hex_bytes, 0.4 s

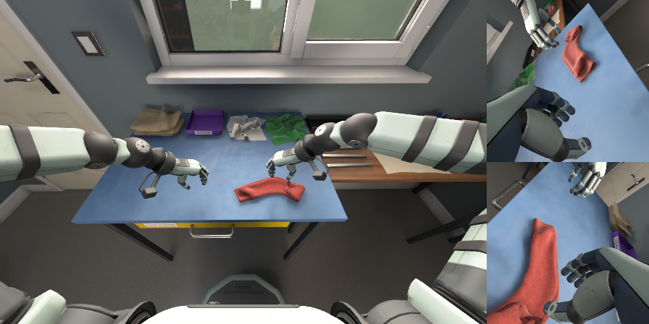R 124 439 324, 6 100 -2, -94 6 35, 40, tips 12 13 105, 18 65 105, 3 65 105, -10 66 102. L -154 440 290, 1 100 1, -91 1 -43, 36, tips 13 -15 104, 18 -64 105, 3 -63 105, -11 -64 102. Base. Head 0 49. Camera 1329, 0 75 66, 100 0 0

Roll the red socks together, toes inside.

81D6E18147917F6856A0780C8757F48007C18008007DA8017FF7C58008008008008008008008F7800800800800800800800800800800800800800800800800800
